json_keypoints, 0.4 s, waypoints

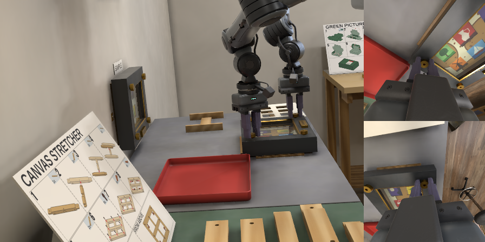R 252 -245 950, 0 0 -100, -100 -9 0, 20. L 403 -23 950, 0 0 -100, -89 -46 0, 21. Base. Camera 433 1526 1349, 11 -97 -22, -99 -9 -10
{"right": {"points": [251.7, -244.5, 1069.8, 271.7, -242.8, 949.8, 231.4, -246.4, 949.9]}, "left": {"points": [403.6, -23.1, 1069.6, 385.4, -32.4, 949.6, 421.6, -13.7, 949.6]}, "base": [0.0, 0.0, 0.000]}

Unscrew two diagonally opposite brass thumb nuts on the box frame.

{"right": {"points": [252.1, -245.3, 1070.9, 272.4, -226.7, 950.9, 230.6, -263.0, 950.9]}, "left": {"points": [403.4, -23.0, 1070.4, 390.7, -47.9, 950.5, 416.0, 1.8, 950.4]}, "base": [-0.1, -0.1, 0.000]}
